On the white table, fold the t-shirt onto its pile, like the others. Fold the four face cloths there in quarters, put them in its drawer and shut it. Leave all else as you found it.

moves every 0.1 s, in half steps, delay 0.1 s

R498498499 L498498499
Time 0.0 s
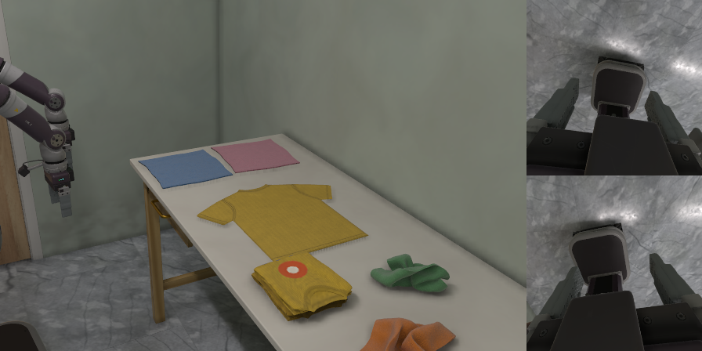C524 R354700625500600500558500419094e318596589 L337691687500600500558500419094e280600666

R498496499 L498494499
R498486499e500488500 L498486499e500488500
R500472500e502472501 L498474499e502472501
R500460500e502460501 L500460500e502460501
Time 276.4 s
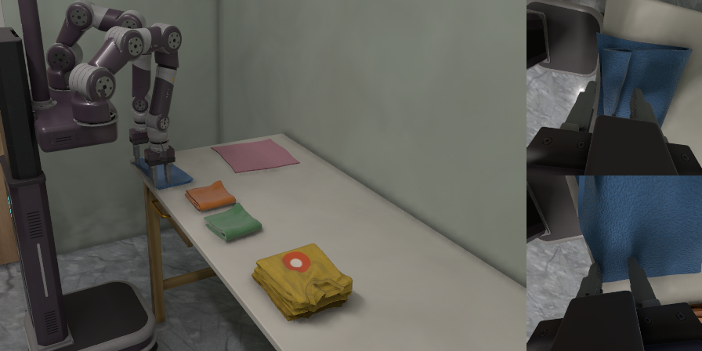C524 R418710693500600500587500550038e425584703 L397707732500600500587500550048e393580732

R498508499
hold
hold
hold
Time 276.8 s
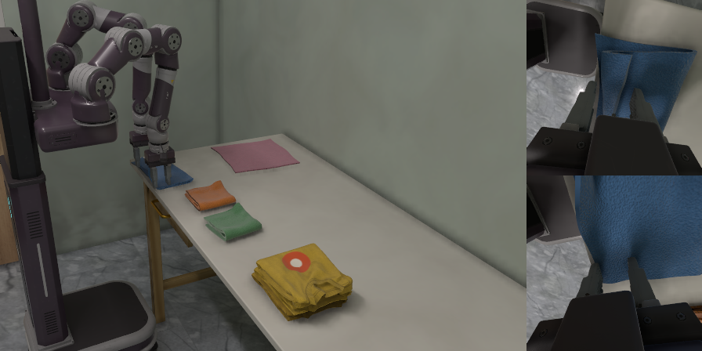C524 R418710693501600500587499550038e425585704 L397708732500600500587500550048e393581732

hold
L501500498
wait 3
R502504501499500502496 L498498499500500500494
R505504503499500502490 L498498499500500500488
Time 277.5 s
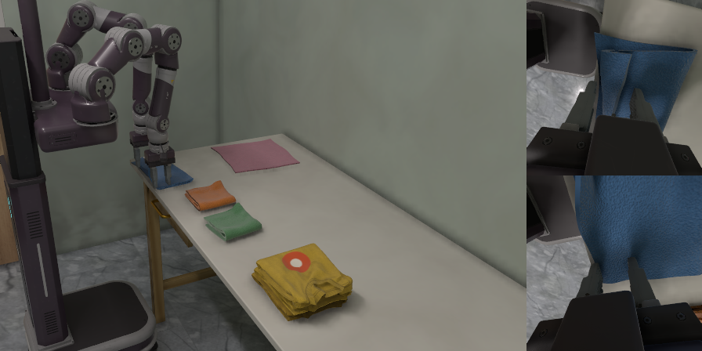C524 R418710693501600500587499550038e425585704 L397708732500600500587500550047e393582732

R507506504
R507506504500500500490 L498498499500500500494
R507504504
R505506503500500500490 L498498499500500500493
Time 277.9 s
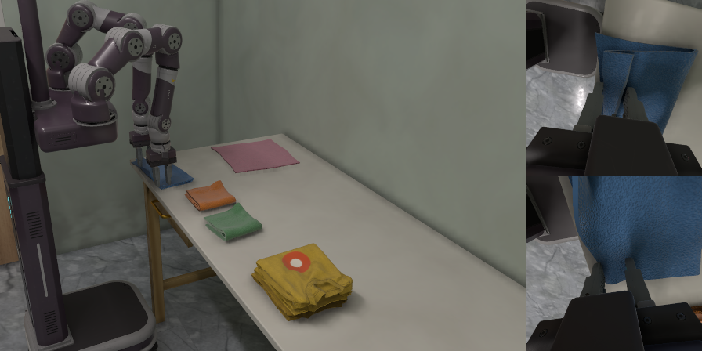C524 R419710694500600500587500550029e426584703 L397708732500600500587500550030e393581732

R505504503500500500490
R506504501500500500492 L499500497500500500494
R506506501 L498500496
R505506503500500500494 L498498499500500500494
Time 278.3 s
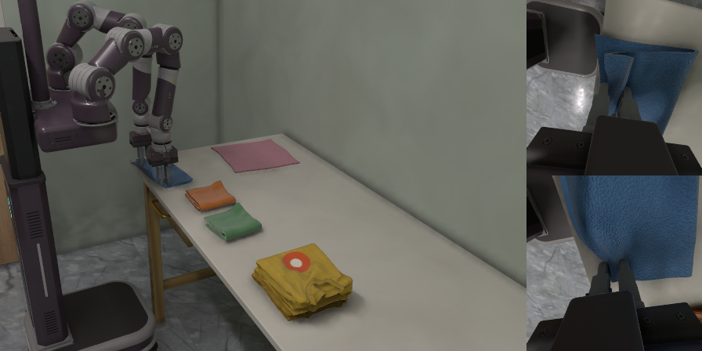C524 R420710695500600500587500550015e426584703 L397708732500600500587500550017e393581732

R505506503 L498498499
R505506503
hold
R502506501500500500497 L500500500500500500496
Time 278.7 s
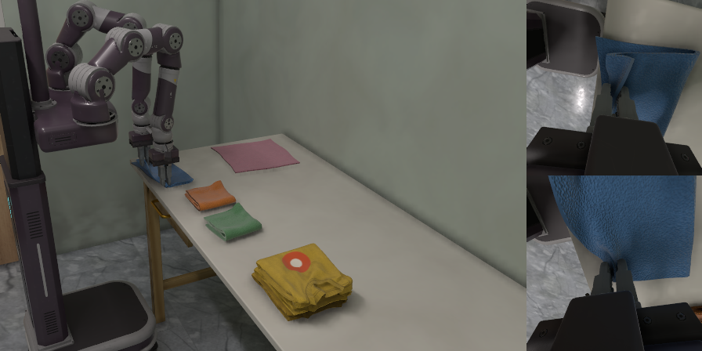C524 R421710695500600500587500550011e427584703 L397708732500600500587500550011e393581732

R502506501500500500497
hold
R502506501 L498498499
L498498499500500500495
hold
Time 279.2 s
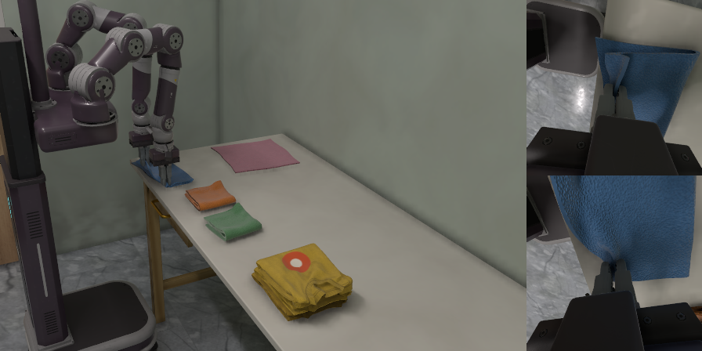C524 R421710695500600500587500550009e427584703 L397708732500600500587500550006e393581732

hold
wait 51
R505496503 L503490502
R509486505 L509480505
R509478505 L512474507
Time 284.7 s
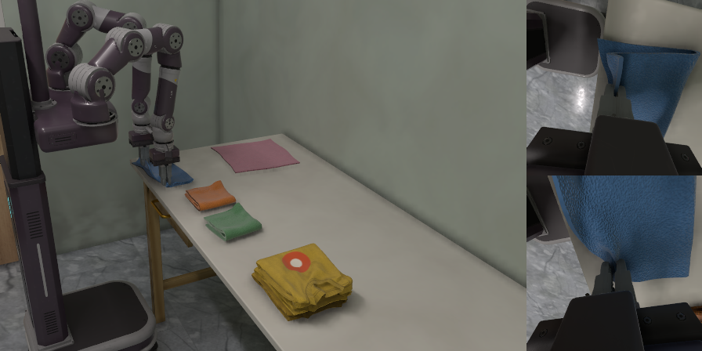C524 R422710696500600500587500550008e427583702 L397707732500600500587500550003e393580732

R509472505 L512472507
R510468506 L512470507
R512468507 L516468509
R516468509 L519468511
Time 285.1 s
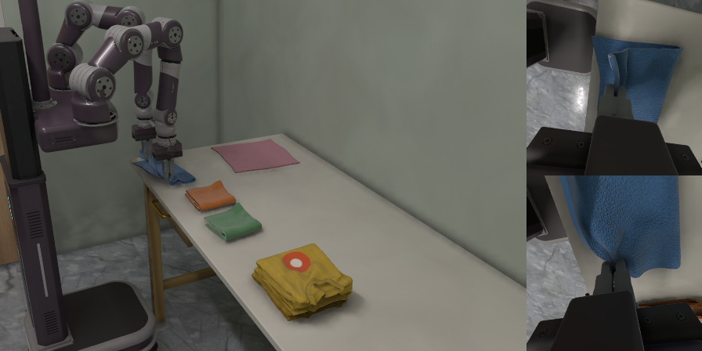C524 R424704697500600500587500550007e426576700 L400701734500600500587500550003e392573733

R519470511 L522468513
R522470513 L525468512
R522472513 L524472514
R514482508 L516482509
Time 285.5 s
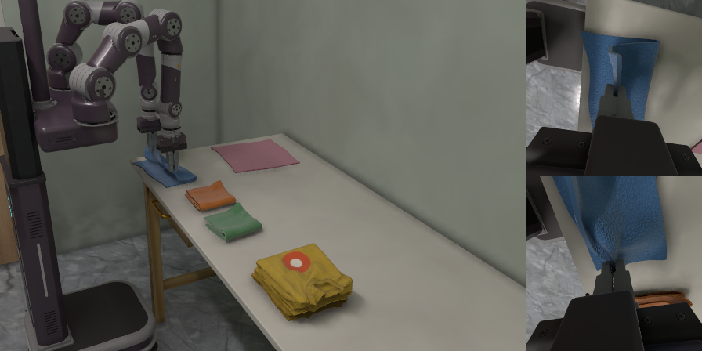C524 R428698699500600500587500550007e426571698 L405695736500600500587500550003e390569735

hold
hold
hold
R498498499
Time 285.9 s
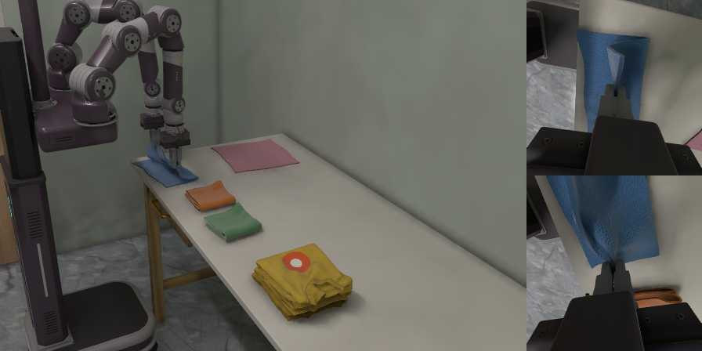C524 R430696701500600500587500550007e426569697 L407693737500600500587500550003e390568735

hold
L498500499
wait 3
R507492504 L507492504
R514486508 L516486509
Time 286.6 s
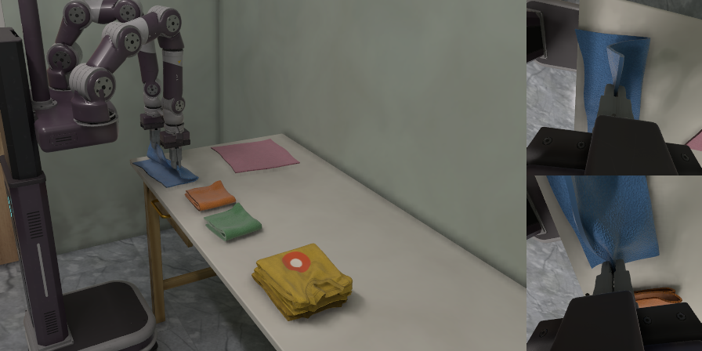C524 R431696701500600500587500550007e426569696 L407692738500600500587500550003e390567736

R521484512e496490486 L522480513
R524482514e495492485 L526478515
R526480515e498490487 L528478516
R528480516e505488491 L531478518
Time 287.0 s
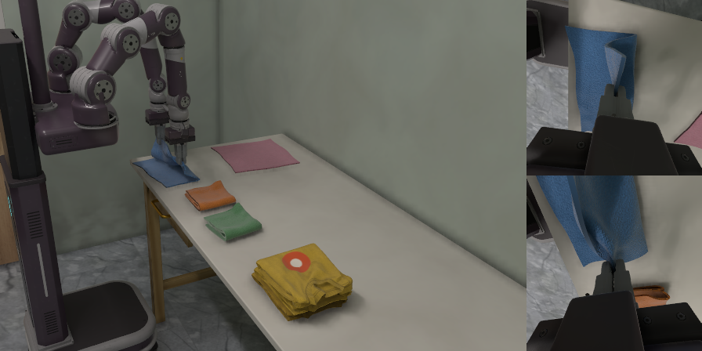C524 R435692703500600500587500550007e426567694 L412689740500600500587500550003e388566737

R529484517e507494495 L535482520
R533488519e507498495 L536486521
R535490520 L540488523
R535494520 L539492525
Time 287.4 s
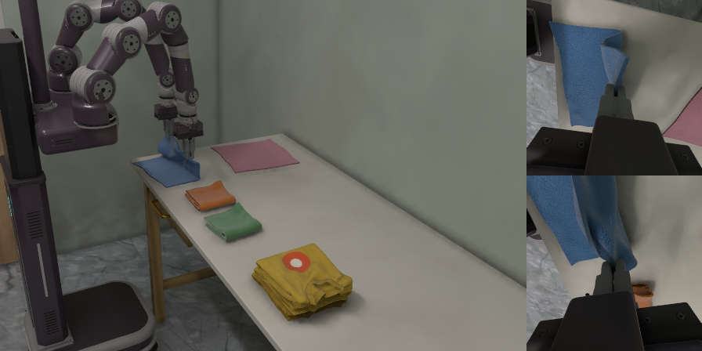C524 R442690707500600500587500550007e427566693 L420685745500600500587500550003e389565739

R536496521 L542496524
R536500521 L542500524
R536502521 L540502523
R535504520 L539504525501500498500
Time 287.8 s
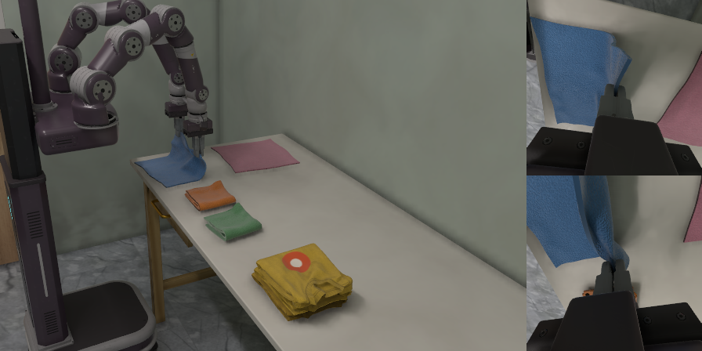C524 R451690713500600500587501550007e430569693 L430685751500600499587501550003e393569742

R534506517 L537506524
R530508515 L536506521
R529508514 L533506519
R526506515 L529506517
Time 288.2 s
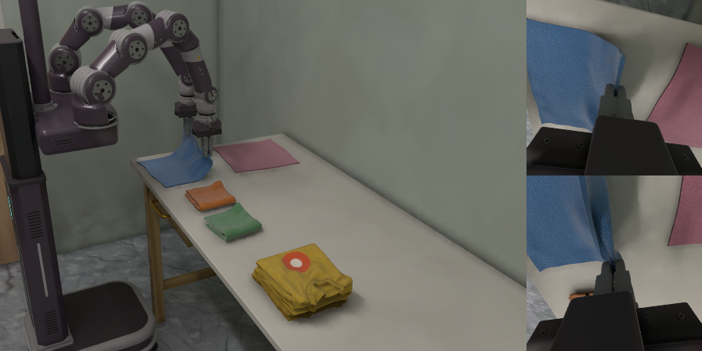C524 R457691716499600500587501550007e432572694 L437686755500600500587500550003e396573744

R524506514 L526508515
R519506511 L522506513
R510502506 L511504509
hold
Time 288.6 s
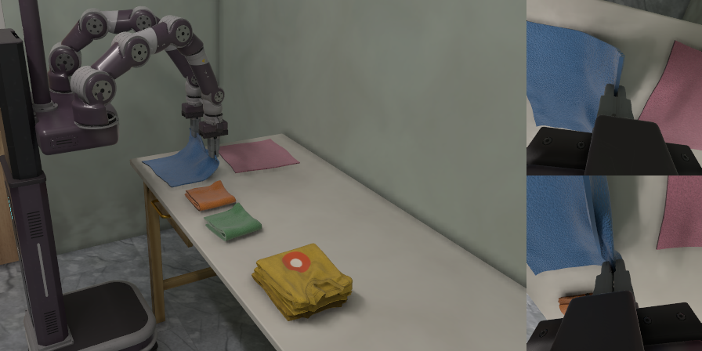C524 R462693719500600500587501550007e435576694 L443688759500600500587500550003e399578746

R498498499
L498496499
hold
R498498499
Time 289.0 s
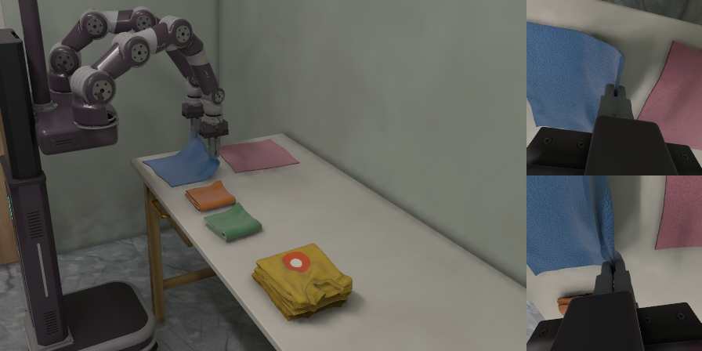C524 R462693719500600500587500550007e435576694 L443688759500600500587500550003e399578746

R493494496 L491496495
R484488491 L481492489
R479486488 L475488483
R479486485 L472488484
